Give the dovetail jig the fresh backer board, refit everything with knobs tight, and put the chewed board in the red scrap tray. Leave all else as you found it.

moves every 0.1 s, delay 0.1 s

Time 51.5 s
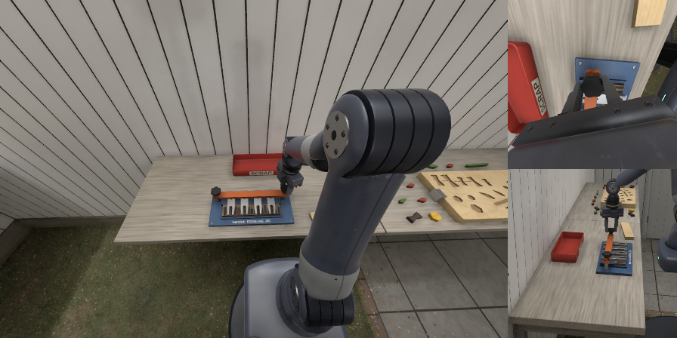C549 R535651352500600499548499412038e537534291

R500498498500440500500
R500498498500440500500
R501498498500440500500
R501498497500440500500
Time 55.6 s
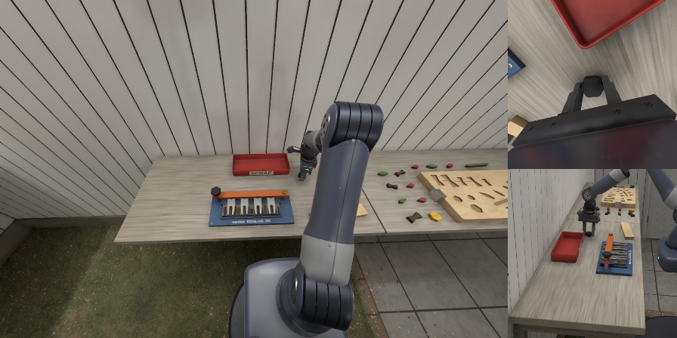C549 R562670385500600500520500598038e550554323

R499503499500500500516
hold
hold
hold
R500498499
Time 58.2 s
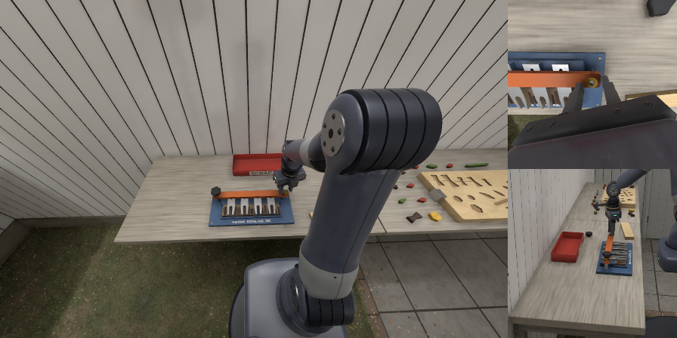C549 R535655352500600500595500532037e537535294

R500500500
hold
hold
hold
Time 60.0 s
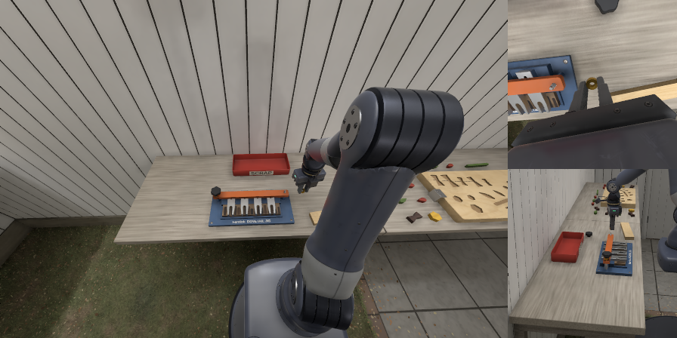C549 R556656352500600499598500519021e543535294

R548522501500508500500
R545520501500508499500
R540518501500507499500
R529515501501505499500
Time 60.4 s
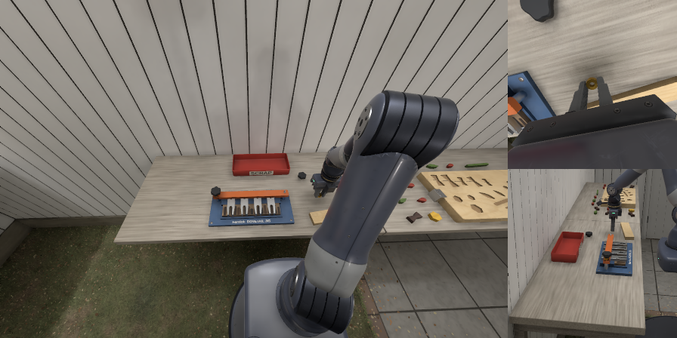C549 R576665353500600499600501507021e554540303

R517513500501503499500
R507511500500502499500
R502510500
R500505500
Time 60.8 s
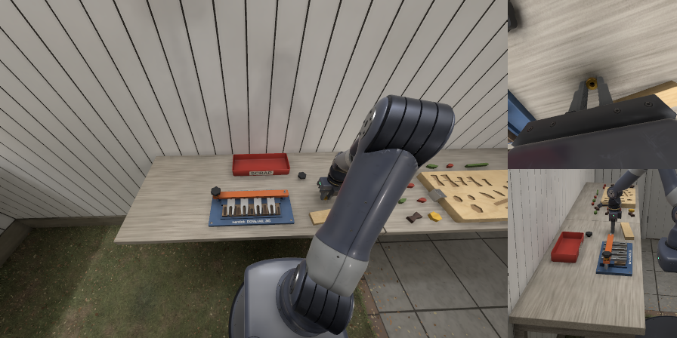C549 R583671353500600499600500502021e560544307

hold
hold
R500501499500500500516
hold
hold
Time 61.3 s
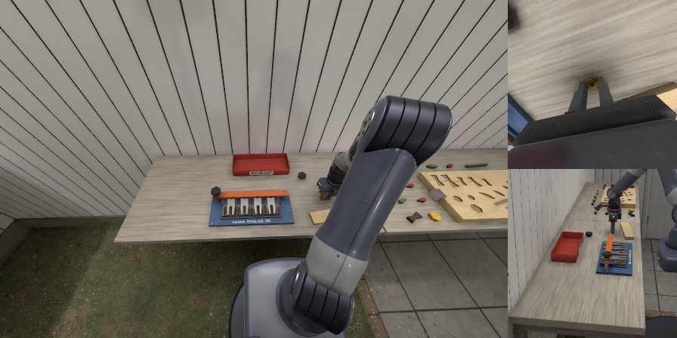C549 R583672353500600499600500502027e560545308

hold
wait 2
R499494500
R497485500
R493472499500499500500
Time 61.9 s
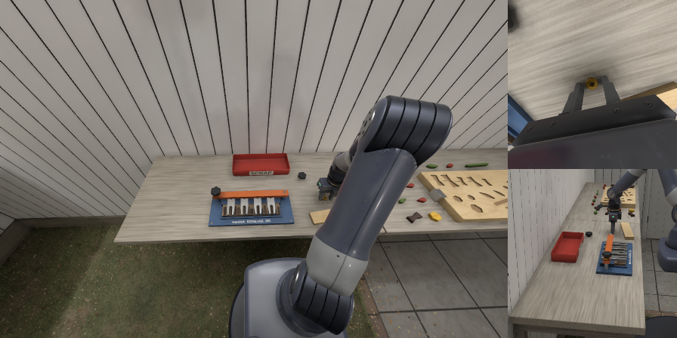C549 R583671353500600499600500502037e560544308

R486463499500498500500
R472464498500497500500
R459469498500496500503
R450480498500495501500
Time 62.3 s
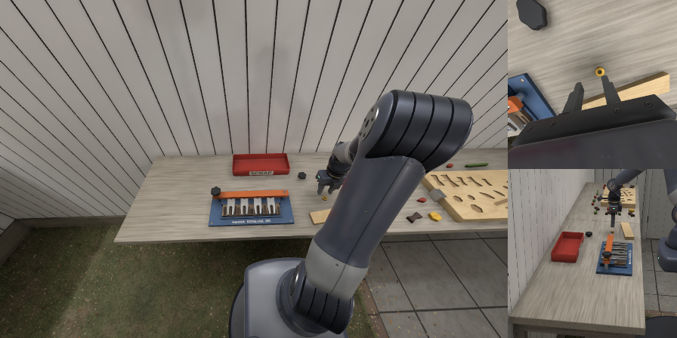C549 R576657353501600499600499505037e553538298

R446489498500495501500
R446494498500495501500
R446495497500494501504
R445495497500494501500
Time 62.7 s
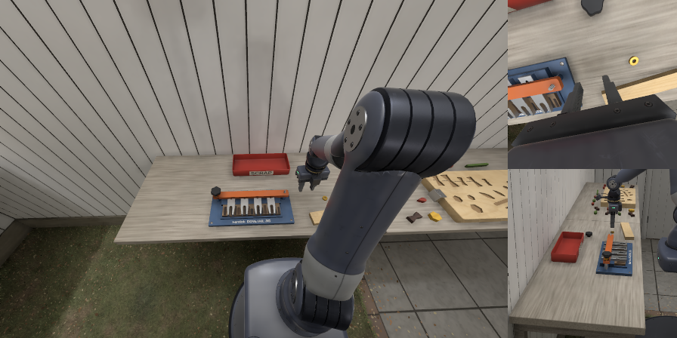C549 R554651352501600499599500512040e543534292

R445495498500495500500
R444495498500495500500
R445495498500494501504
R444495498500494501500
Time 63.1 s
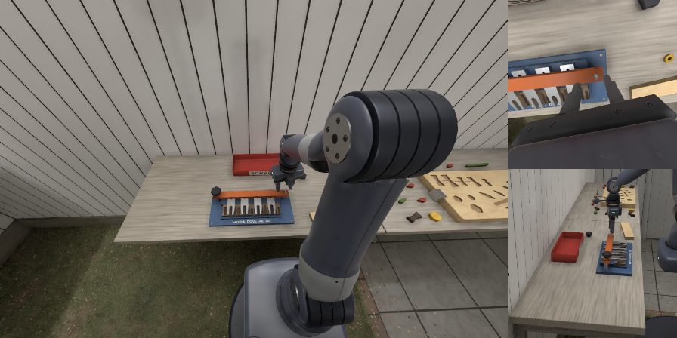C549 R530649352501600499598499520044e535533289

R445496498500495501500
R444496498500494501500
R444495498500494501503
R445495498500495501500
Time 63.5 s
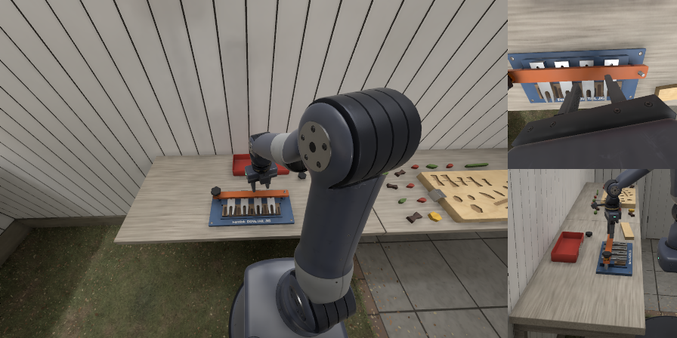C549 R506647351501600500596499529048e527534290

R445495498500495501500
R445495498499494501500
R447495498499494501503
R451495499500495501500
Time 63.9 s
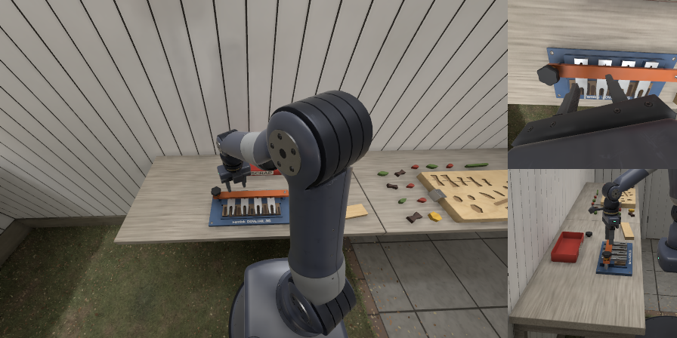C549 R482644350501600499593499537051e518536292

R458497498500496501500
R473502499500497501500
R488506499
R497505500
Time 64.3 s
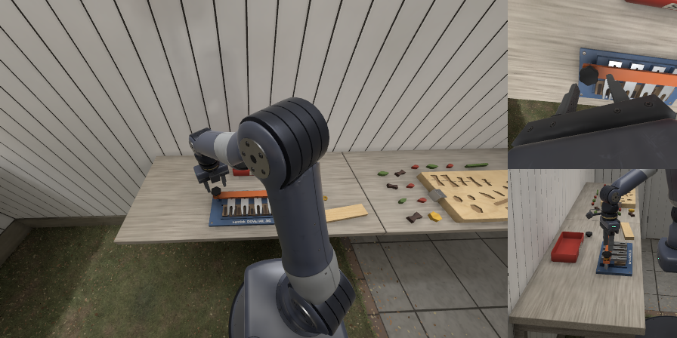C549 R464644350501600499590500543054e510540295

hold
hold
hold
hold
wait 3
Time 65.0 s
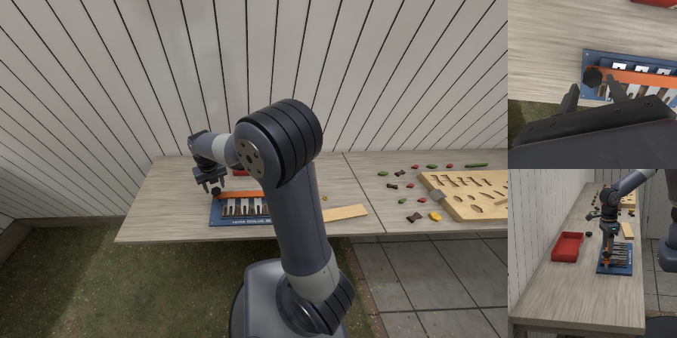C549 R463645350500600499590500543054e509541296

R501507500
R501514501
R501518501
R501516500
R501509499
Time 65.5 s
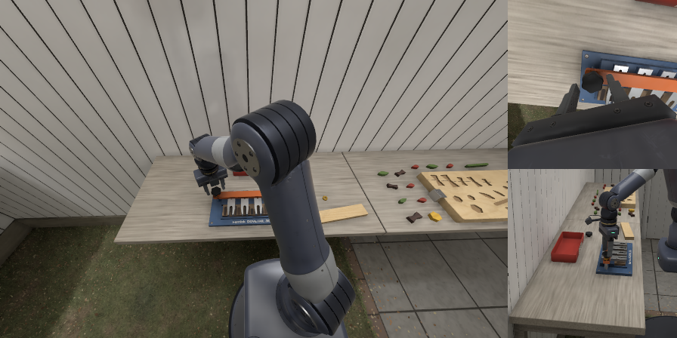C549 R463650351500600499590500543054e507542298

R501503499
hold
R501499500500500500460
R501499500500500500460
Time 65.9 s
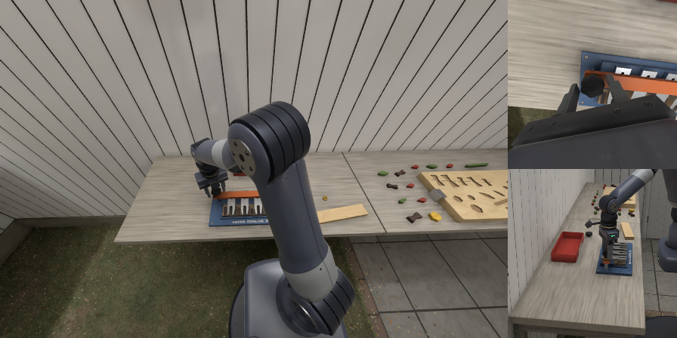C549 R463653351500600499590500543054e506543299

R501499499500500500460
R501499499500500500460
hold
hold
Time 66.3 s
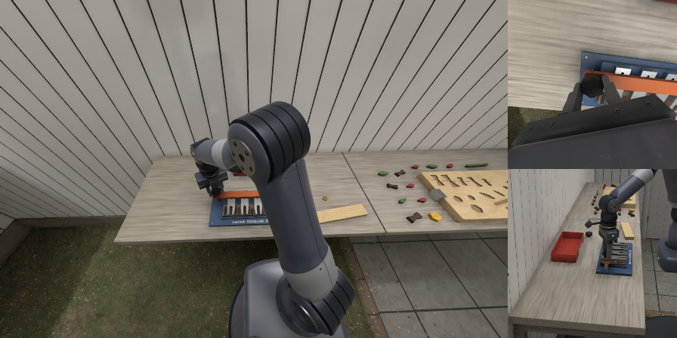C549 R463653351501600499590500543039e506543299

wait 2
R501499499500478500500
R501499499500456500500
R501499499500447500500
R501499499500448500500
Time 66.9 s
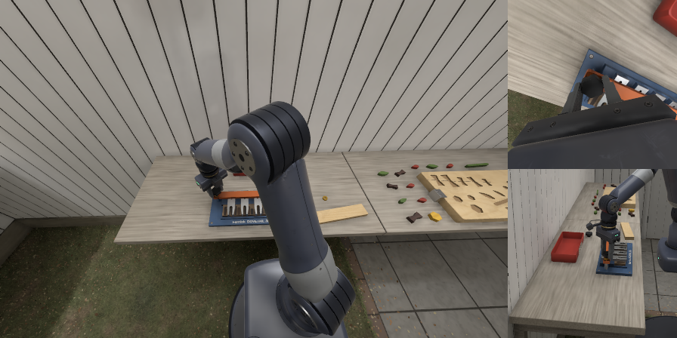C549 R463653351501600499565500576039e506543299

R501499499500447500500
R501499499500447500500
R501499499500447500500
R501499499500447501500
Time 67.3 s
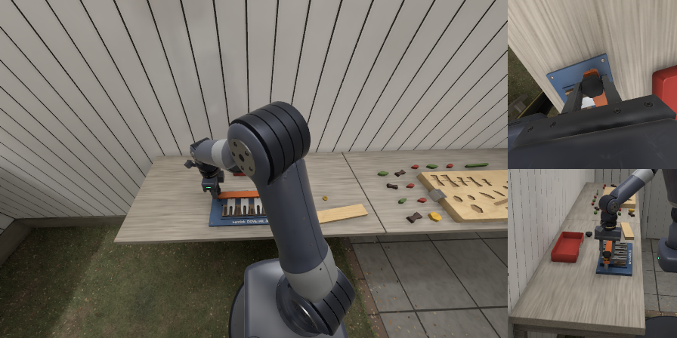C549 R463653351501600499491501600039e506543299

R501499499500448501500
R501499499500447500500
R501499499500447500500
R501499499500448500500
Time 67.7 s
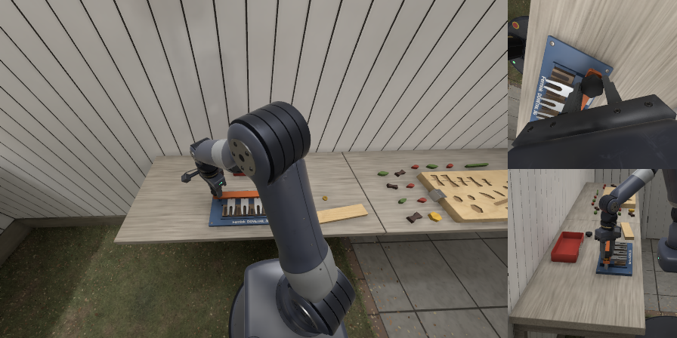C549 R463653351501600500423501564039e506543299

R501499499500448500500
R501499499500447500500
R501499499500447500500
R501499499500450500500
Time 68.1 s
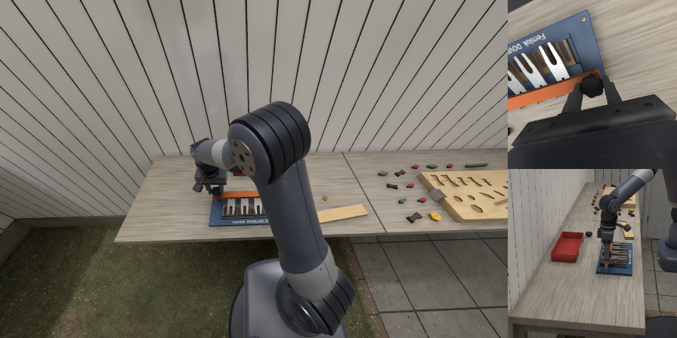C549 R463653351501600500401501490039e506543299

R501499499500470500500
hold
R501499499500498500500
hold
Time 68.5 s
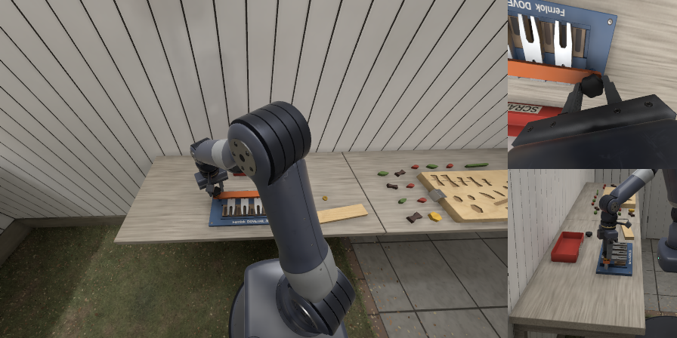C549 R463653351500600500411500455039e506543299

hold
R501499499500501500510
R501499499500506500500
R501499499500526500500
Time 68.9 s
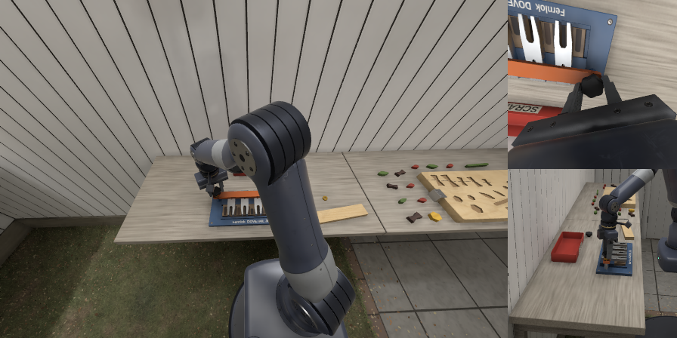C549 R463653351500600500410500455043e506543299

R501499500500548500500
R501499500500558500500
R501500500500559500500
R501500499500560500500
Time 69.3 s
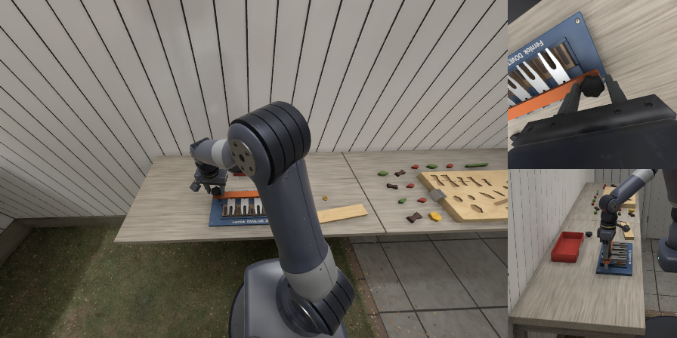C549 R463653351501600500403501524049e506543299

R501499499500559500500
R501499499500559501500
R501499500500560501500
R501499500500559500500
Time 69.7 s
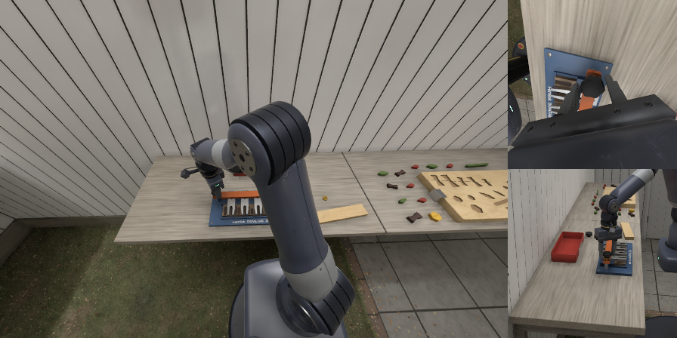C549 R463653350500600500457500590049e506543299

R501499500500559500500
R501500499500559500500
R502499499500560500500
R501499499500559500500
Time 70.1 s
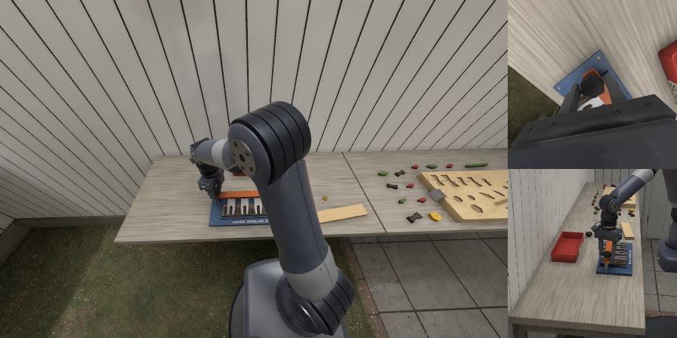C549 R463653351500600500543500590049e506543299

R501499500500560500500
R501500500500560500500
R501500500500560501500
R501499499500560501500
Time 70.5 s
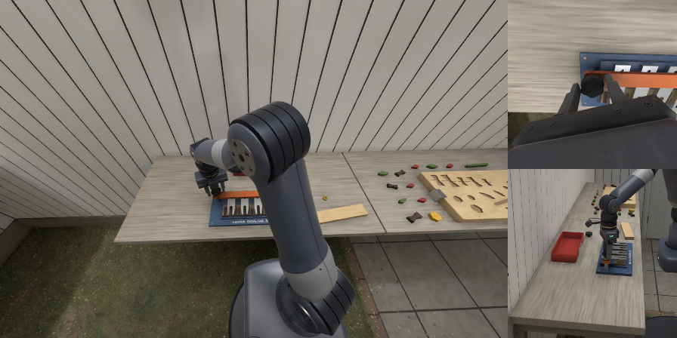C549 R463653351501600500597499523049e506543299

R501499499500559500500
R501499499500559500500
R501499500500560500500
R501499500500560500500
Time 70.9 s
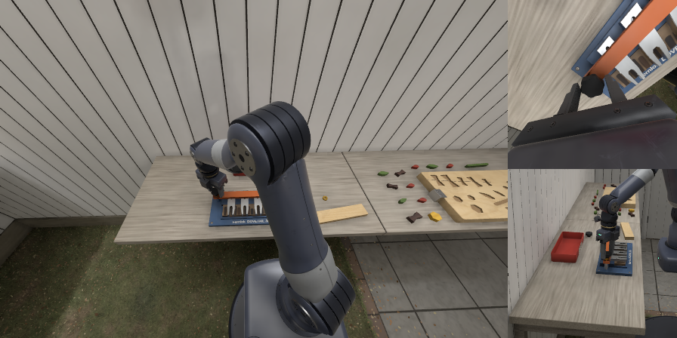C549 R463653350501600500579499439049e506543299

R501500500500560500500
R501499499500560501500
R501499499500559501500
R501499500500559500500
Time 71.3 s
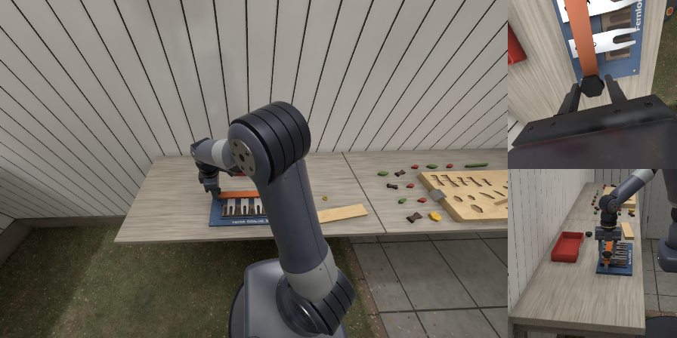C549 R463653351500600499502499400049e506543299

R501500500500556500460
R501499499500535500460
R502499499500511500460
R501499499500478500461
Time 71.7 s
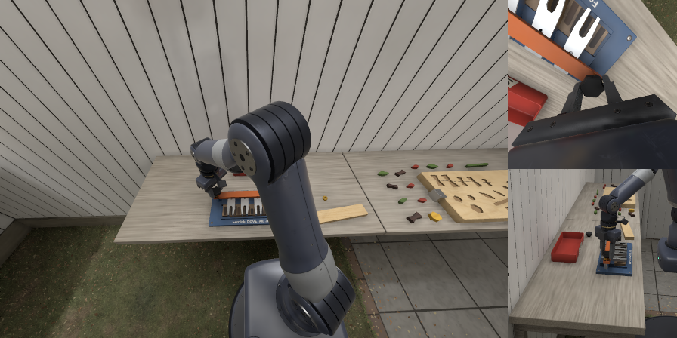C549 R463653351500600499441500419039e506543299

R501499499500453500500
R501499499500442500500
R501499499500440500500
R501499499501440500500
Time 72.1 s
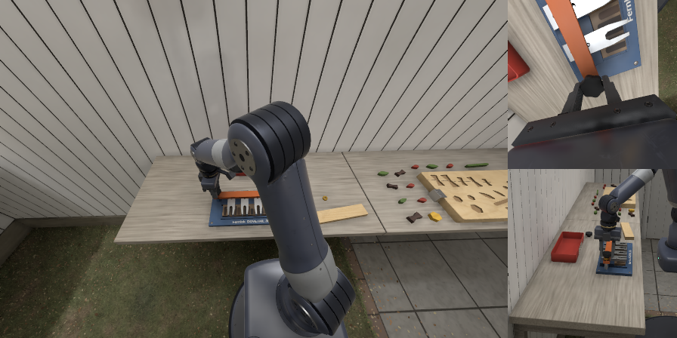C549 R463653351500600499505499400038e506543299

R501499499501440500500
R501499499500440500500
R501499499500440500500
R501499499500439501500
